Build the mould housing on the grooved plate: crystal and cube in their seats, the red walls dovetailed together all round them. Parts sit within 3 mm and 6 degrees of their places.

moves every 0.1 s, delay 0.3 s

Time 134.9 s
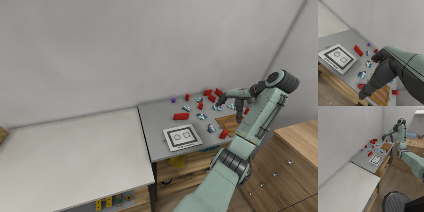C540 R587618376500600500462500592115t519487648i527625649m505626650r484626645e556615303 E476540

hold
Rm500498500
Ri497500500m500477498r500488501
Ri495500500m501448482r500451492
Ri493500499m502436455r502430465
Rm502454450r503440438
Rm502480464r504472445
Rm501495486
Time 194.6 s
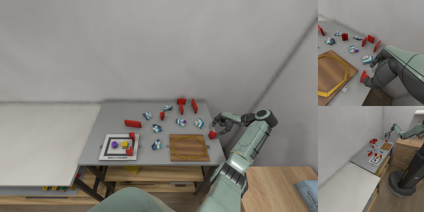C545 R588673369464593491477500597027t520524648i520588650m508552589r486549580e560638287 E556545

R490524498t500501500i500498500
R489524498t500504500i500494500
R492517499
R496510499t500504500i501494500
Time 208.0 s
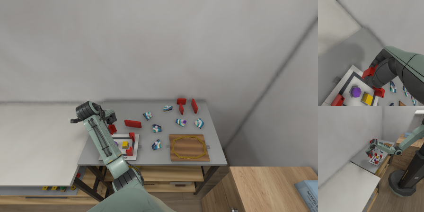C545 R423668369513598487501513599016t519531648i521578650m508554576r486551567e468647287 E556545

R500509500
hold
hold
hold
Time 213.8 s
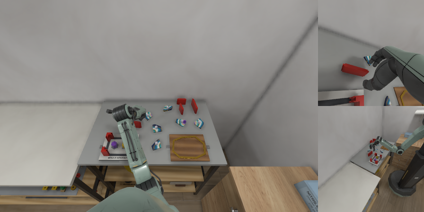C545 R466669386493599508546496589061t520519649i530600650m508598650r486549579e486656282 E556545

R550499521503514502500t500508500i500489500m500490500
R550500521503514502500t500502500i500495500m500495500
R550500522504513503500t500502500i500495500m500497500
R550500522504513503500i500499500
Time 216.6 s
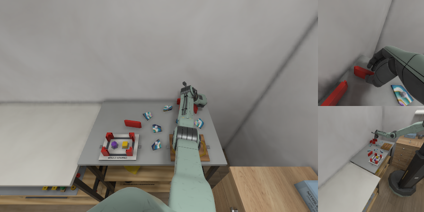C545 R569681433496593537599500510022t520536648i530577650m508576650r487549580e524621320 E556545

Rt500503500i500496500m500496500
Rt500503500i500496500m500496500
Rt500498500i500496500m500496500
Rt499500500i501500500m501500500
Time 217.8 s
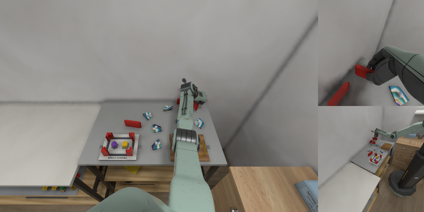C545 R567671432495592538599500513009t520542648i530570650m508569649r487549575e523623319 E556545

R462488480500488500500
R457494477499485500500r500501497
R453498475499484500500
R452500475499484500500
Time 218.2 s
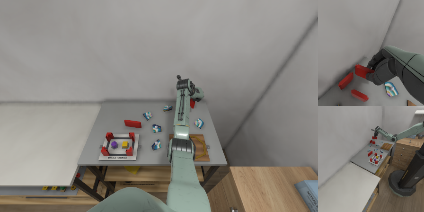C545 R555661426491593537597500525009t520541648i530569650m508569649r487549571e519632313 E556545

R452501475499484500500r499501498
R452500476499484500500
R452500475499484500500
R452501475499484500500
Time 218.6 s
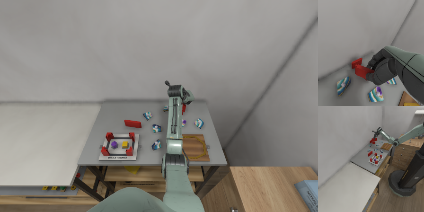C545 R534660416483593533588499547009t520541648i531569650m508569649r487550569e513644303 E556545

R452501475500484500500
R452500476499484500500
R452500475499484500500
R452500476499484501500
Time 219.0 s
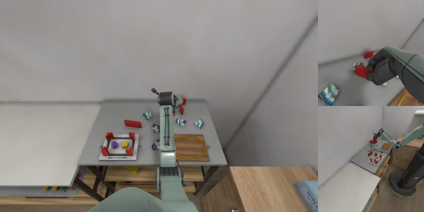C545 R513660405477593528575498566009t520541648i531569650m508569649r486551567e507652293 E556545

R452501476499484501500
R451500476499484500500
R451500475499484500500
R452500475499484500500
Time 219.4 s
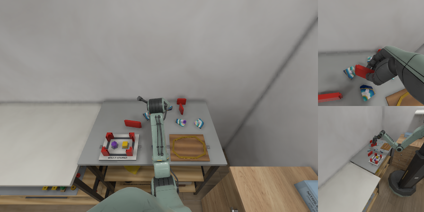C545 R492660394472594521557499582009t520541648i531569650m508569649r486551567e502657285 E556545

R452501475499484500500
R452500476499484500500
R452500476499484501500
R452501476499484501500
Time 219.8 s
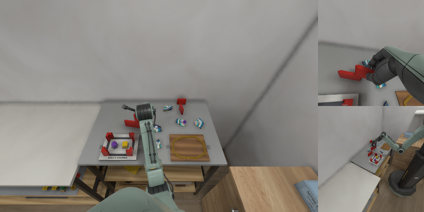C545 R470660383469594513536499593009t520541648i531569650m508569649r486551567e497659279 E556545

R457503478499486500500
R463504481499488500500
R475507487500492500500
R486510493500495501500
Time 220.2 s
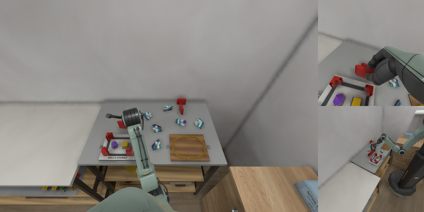C545 R449660373467594505513500599009t520541648i531569650m508569649r486551567e492660276 E556545

R495508497
R499503499
hold
hold
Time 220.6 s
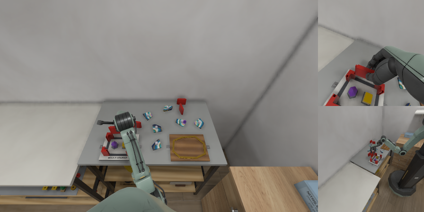C545 R439664368467594501502500600009t520541648i531569650m508569649r486551567e490661273 E556545

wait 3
R500501500501500500500
R499501500503500501500
R499501500
R500502500
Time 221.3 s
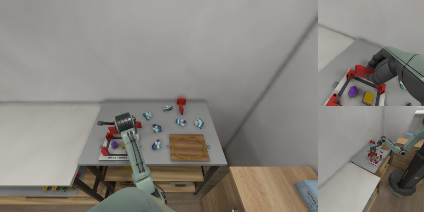C545 R439664368466594501502500600009t520541648i531569650m508569649r486551567e490661272 E556545

R500503500
R500503500
R499502500
R500502500
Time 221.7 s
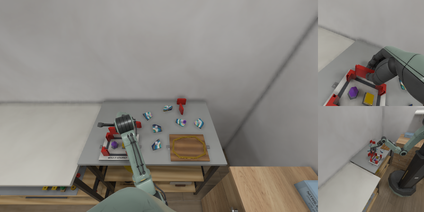C545 R439665368466594503502497600009t520541648i531569650m508569649r486551567e490662271 E556545

R502502500500500503500
R503502500500500505500
R502502499
hold
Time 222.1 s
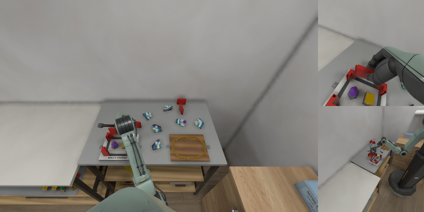C545 R438666368465594503502497600009t520541648i531569650m508569649r486551567e491662270 E556545

R500499500
hold
hold
hold
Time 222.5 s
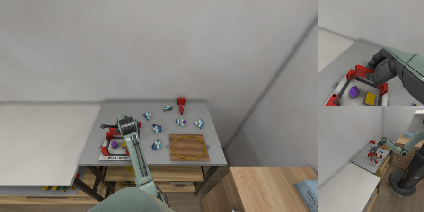C545 R439667368462592503502497600009t520541648i531569650m508569649r486551567e492663269 E556545

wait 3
R500508500
R500516500
R501519500
R501519499
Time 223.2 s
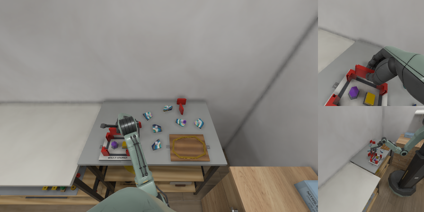C545 R439667368462592503502497600009t520541648i531569650m508569649r486551567e492663269 E556545

R500518499
R500515500
R500511500
R500508499
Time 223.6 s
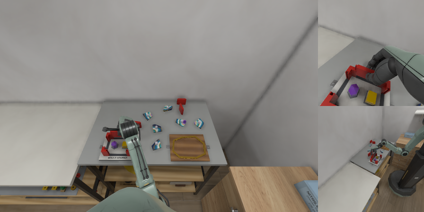C545 R439675368462592503502498600009t520541648i531569650m508569649r486551567e494665265 E556545

hold
R501501500
hold
R500500500
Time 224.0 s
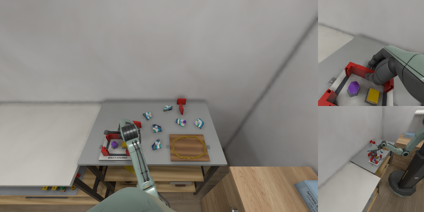C545 R439680368462592503502497600009t520541648i531569650m508569649r486551567e495665263 E556545

Rt502512496i499494498m500494497r500501500
Rt501504499i500498499m500498499r500501500
R500500500500501500500t500499500i500501500m500501500r500499500
Rr500499500
Ri500501500m500501500
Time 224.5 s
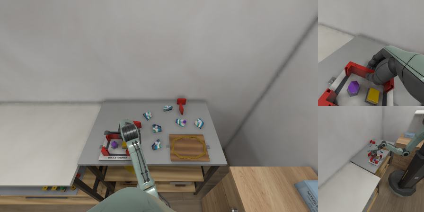C545 R439680368462592503502497600009t520541648i531569650m508569649r486551567e495665263 E556545

Rt500499500i500501500m500501500
R500498500t500497500i500503500m500503500
R500488500t500493500i500507500m500508500r500499504
R501476501t500494500m500507500r501499506
R503471506499501498500t500497500r501498509
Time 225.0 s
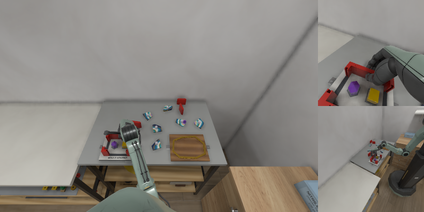C545 R439680368462592504503497600013t520539648i531571650m508571650r486551567e495665263 E556545

R507474513499502494500i500502500
R512480524498504489500r500499506
R516488532497506486500
R518495535498506484500
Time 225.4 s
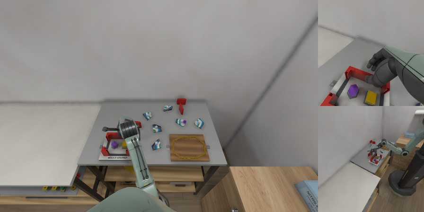C545 R440672369463593504504498600026t519533648i531578650m508578650r487549573e493664267 E556545

R518500535498506484500
R516505531498506485500
R513510526499505488500
R507513516500503492500
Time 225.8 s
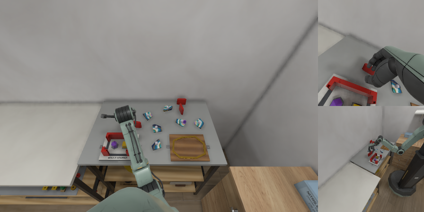C545 R447667381481598502511500599026t520533648i531579650m508579650r487548579e487657282 E556545

R504513507r500500501
R501509501
hold
hold
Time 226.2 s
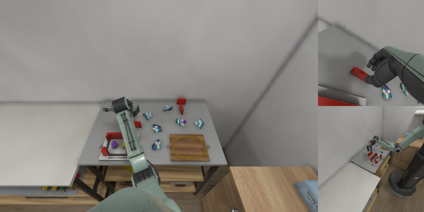C545 R454670392499600500518501598026t520533648i531579650m508579650r487548579e483650290 E556545

hold
R500512501
R500523501t500501500i500499500m500498500
R500523501t500504500i500496500m500495500
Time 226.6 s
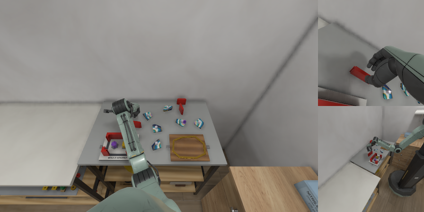C545 R454672393499600500519500598026t520533648i531579650m508579650r487548580e483651290 E556545

R500517501500499499500
R500510500t500504500i500495500m500495500
R500504500500500500500t500503500i500495500m500495500
Rt500503500i500495500m500495500
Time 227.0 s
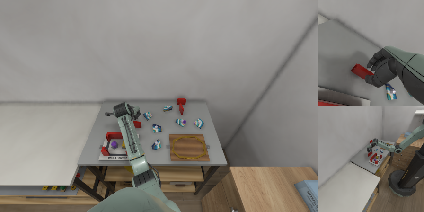C545 R454680393499600500519500598024t520534648i531577650m508577650r487548580e484652288 E556545

Rt500503500i500495500m500495500
Rt500499500i500495500m500495500
Ri500495500m500500499
Rt500505499i499499499m500498499r500500499
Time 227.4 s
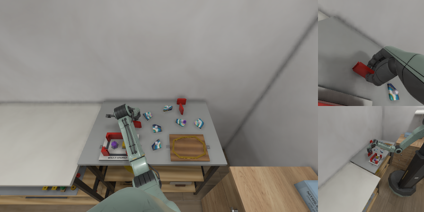C545 R454683393500600500518500598013t520539648i531571650m508570650r487548580e484653287 E556545

R500498499t501514497i499498499m499496498r500500497
R499487499t502520494i498495497m499492496r500500496
R499474497i499492497m499491496r500500496
R498464491500499500500i498490497m500490496r500500496
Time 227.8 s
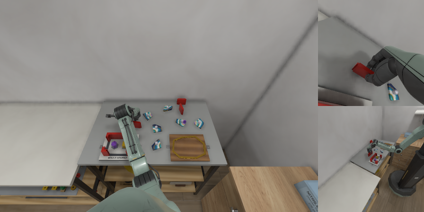C545 R454682393500600500518500598012t520537649i531567650m508568650r487548580e484653287 E556545

R495459483r500500497
R491463472500498499500t501517495r500500497
R489472462499496499500r500501497
R487484455499496499500
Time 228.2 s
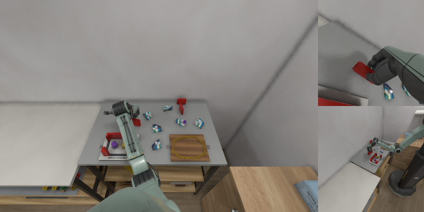C545 R454673391500600500517500598009t520541648i531569650m508568650r487548575e483652288 E556545

R486492452499496498500i499492497r500501497
R485497451499496498500
R485500451499496499500r500501498
R486502451499496499500
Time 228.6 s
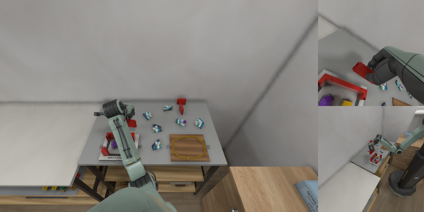C545 R449660376501600501513499599009t520540649i530568650m509567650r487549571e481654284 E556545

R486502452499496498500r500502499
R488504458498496499500
R490506467498497499500
R494509479499498499500
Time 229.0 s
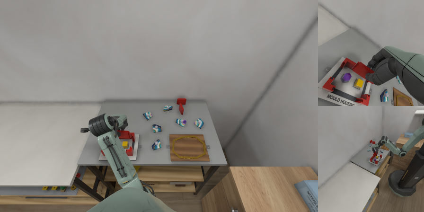C545 R442660355503600501507499600009t520540649i531568650m509568650r487550569e480660271 E556545

R497510489
R499507496
hold
hold
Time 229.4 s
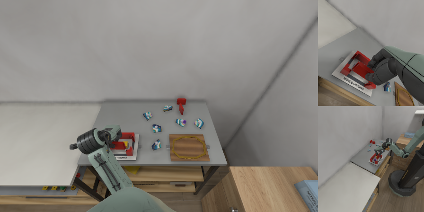C545 R438662341505600501503499600009t520540649i531568650m509568650r487552568e481663263 E556545

hold
hold
hold
hold
